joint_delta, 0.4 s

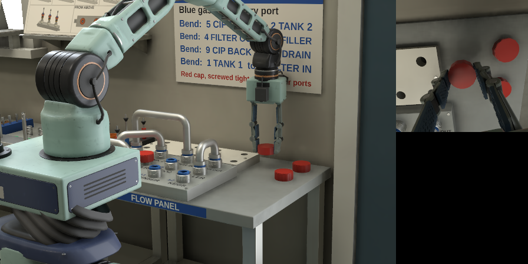R joints 4 55 -9 68 9 57 -25, 649 -96 67, 0 0 -100, 19 -98 0, 45. Torso joints 356. Base. Camera -890 -911 527, 81 54 -24, 55 -83 -2

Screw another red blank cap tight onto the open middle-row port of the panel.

R521359598647403495149491
